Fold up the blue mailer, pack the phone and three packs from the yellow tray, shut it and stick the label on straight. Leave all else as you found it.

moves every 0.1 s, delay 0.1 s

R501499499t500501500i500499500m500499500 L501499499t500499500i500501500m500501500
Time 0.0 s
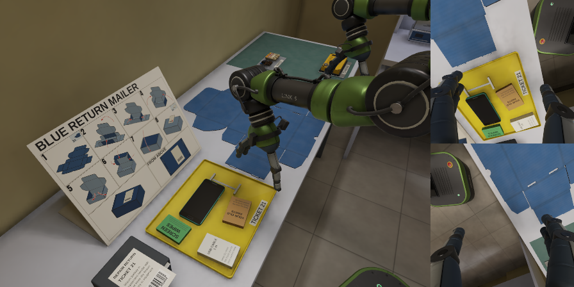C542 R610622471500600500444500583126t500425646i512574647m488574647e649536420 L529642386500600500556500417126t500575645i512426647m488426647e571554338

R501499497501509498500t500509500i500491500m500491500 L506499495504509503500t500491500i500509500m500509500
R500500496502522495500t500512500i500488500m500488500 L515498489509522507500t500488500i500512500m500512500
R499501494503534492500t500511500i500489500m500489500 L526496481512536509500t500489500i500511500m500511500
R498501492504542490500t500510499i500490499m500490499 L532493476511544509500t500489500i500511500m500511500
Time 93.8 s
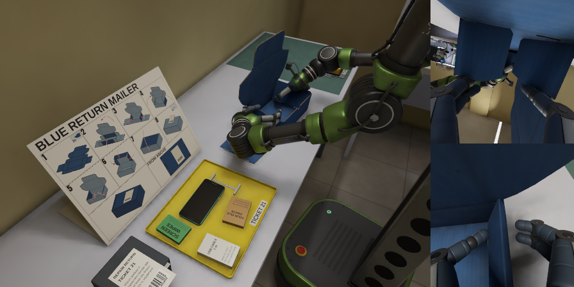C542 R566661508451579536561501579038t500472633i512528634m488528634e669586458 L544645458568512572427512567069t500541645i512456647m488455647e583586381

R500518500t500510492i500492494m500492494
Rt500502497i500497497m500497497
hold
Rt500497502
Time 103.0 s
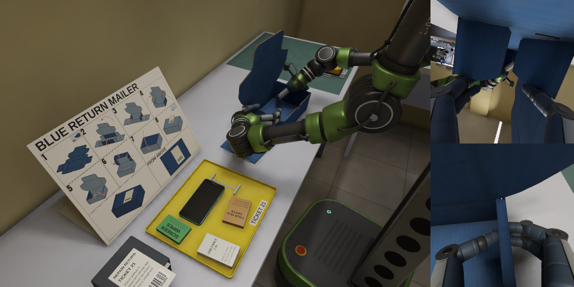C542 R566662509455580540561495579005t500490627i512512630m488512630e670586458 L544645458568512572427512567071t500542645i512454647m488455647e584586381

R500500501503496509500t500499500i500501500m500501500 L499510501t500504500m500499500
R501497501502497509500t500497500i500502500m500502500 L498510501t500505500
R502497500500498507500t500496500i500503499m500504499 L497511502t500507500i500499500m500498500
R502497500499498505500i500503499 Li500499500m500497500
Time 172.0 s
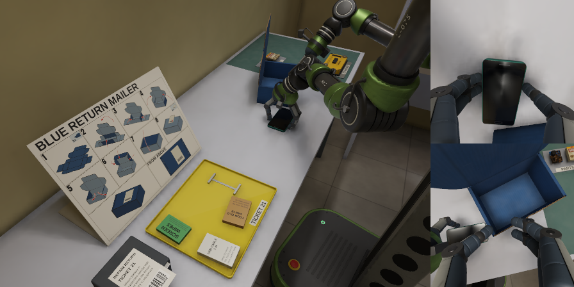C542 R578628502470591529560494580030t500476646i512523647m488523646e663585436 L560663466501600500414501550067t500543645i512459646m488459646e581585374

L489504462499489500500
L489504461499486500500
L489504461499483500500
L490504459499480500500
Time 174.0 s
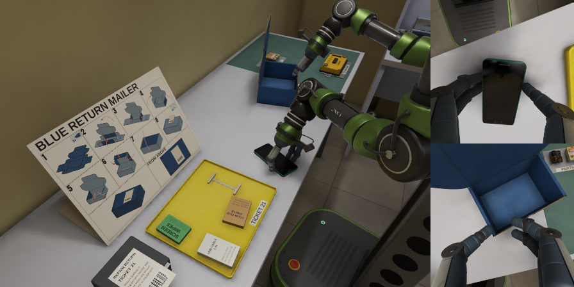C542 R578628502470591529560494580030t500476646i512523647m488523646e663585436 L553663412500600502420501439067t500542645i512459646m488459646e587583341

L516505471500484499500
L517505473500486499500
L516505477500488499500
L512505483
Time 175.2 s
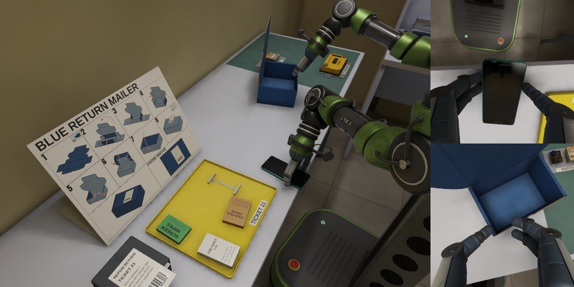C542 R578628502470591530560494580030t500476646i512523647m488523646e663585436 L561663400500600501438501422067t500542645i512459646m488459646e587581332

L519503484
L519503484
L518503484
L516503486
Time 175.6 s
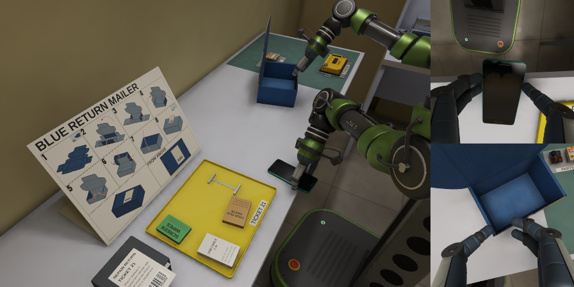C542 R578628501470591530560494580030t500476646i512523647m488523646e663585436 L566663396500600501438501422067t500542645i512459646m488459646e585579328

L511503490
Lt500494500i500505500m500505500
L503502497t500498500i500502500m500502500
Lt500502500i500497500m500499500
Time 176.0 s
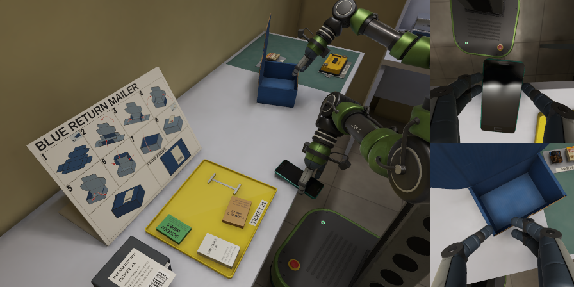C542 R577628501470591530560494580030t500476646i512523647m488523646e663585436 L569663393500600501438501422065t500542645i512461646m488458646e582578325

Lt500503500i500494500m500499500
Lt500504500i500493500m500497500
Lt500504500i500494500m500497500
hold
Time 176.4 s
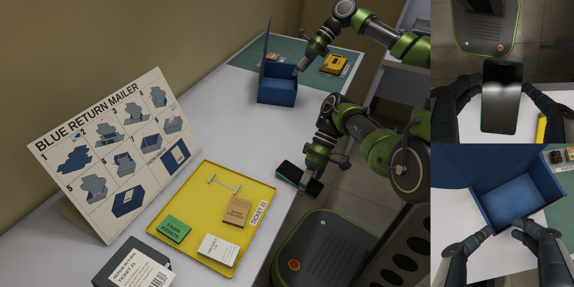C542 R578628501470591530560494580030t500476646i512523647m488523646e663585436 L570664392500600501438501422071t500544645i512457646m488456646e583578325

hold
hold
L501502500
L501504500
hold
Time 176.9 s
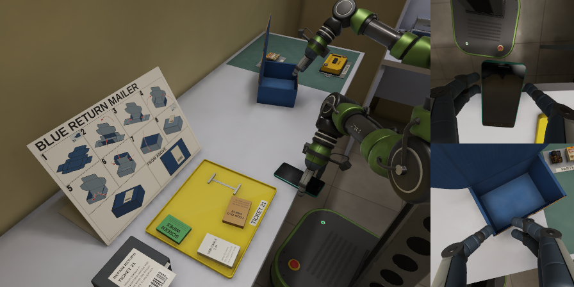C542 R577628501470591530560494580030t500476646i512523647m488523646e663585436 L570664392501600501438501422076t500547645i512454646m488454646e583578325

L500503500
hold
hold
hold
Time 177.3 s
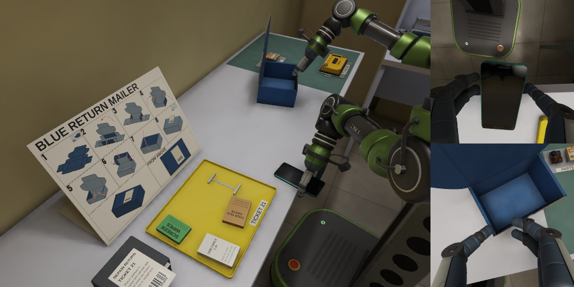C542 R577628501470591530560494580030t500476646i512523647m488523646e663585436 L570665392501600501438501422076t500547645i512454646m488454646e583578325

L500498501
L500497502t500495500i500505500m500504500
L500496502t500487500i500513500m500512500
L500498501499500500500m500512500
Lt500499500i500501500m500501500
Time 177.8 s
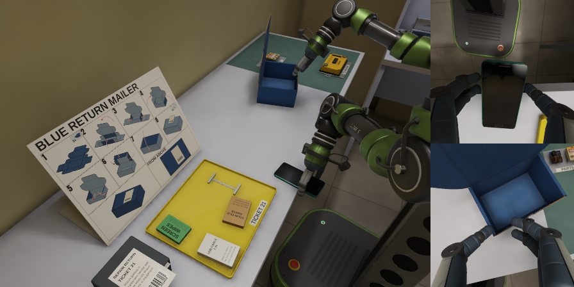C542 R577628501470591530560494580030t500476646i512523647m488523646e663585436 L570664393501600501438501422069t500543645i512458646m488458646e583578325

Lt500491499i500505500m500505500
Lt500483498i500511499m500510499
Lt500478496i500516498m500515498
Lt500480497
L501498500500500499500t500479496i500518498m500517498
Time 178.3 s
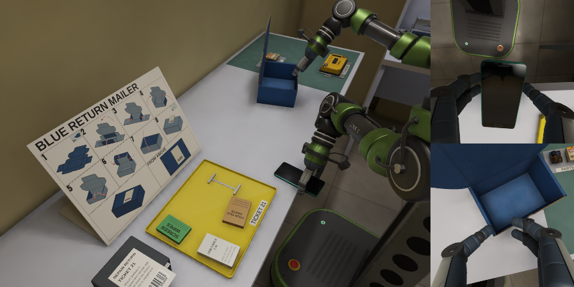C542 R577628501470591530560494580030t500476646i512523647m488523646e663585436 L569664393501600501438501422066t500541645i512458646m488458647e583579326

L500495500498500497500
L499492501495500494500
L495491503493503492500
L491491506493508492500
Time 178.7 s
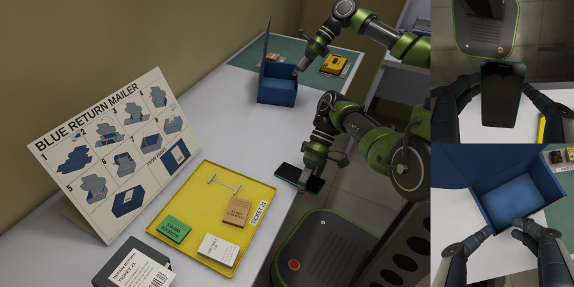C542 R577628501470591530560493580030t500476646i512523647m488523646e663585436 L569663393505600498438501422065t500541645i512458646m488458647e584579326

L487493508495513495500
L485495508497517497500
L483498507498521499500
L482499507499525500500
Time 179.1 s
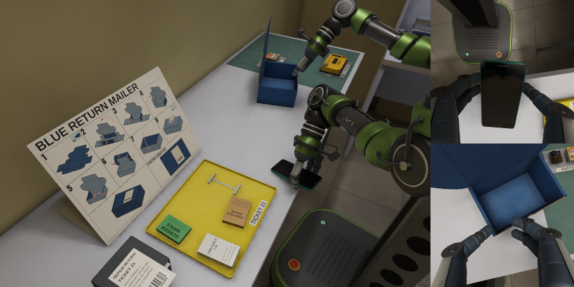C542 R577628502470591530560494580030t500476646i512523647m488523646e663585436 L565661395510599491428501431065t500541645i512458646m488458647e587580331

L481499507500528500500
L480499508500531500500
L479499508500533500500
L478499508500534501500
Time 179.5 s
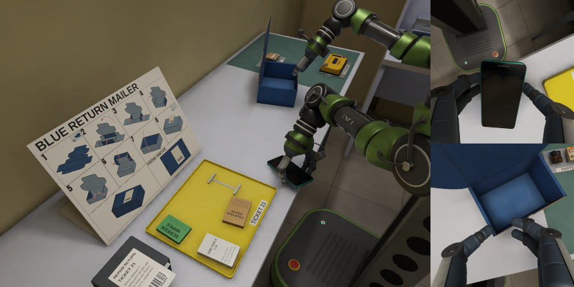C542 R577628501470591530560494580030t500476646i512523647m488523646e663585436 L559661398508599488410502456065t500541645i512458646m488458647e588581332

L478499508500534501500
L477499508500535501500
L477499507500535501500
L476499506500535501500
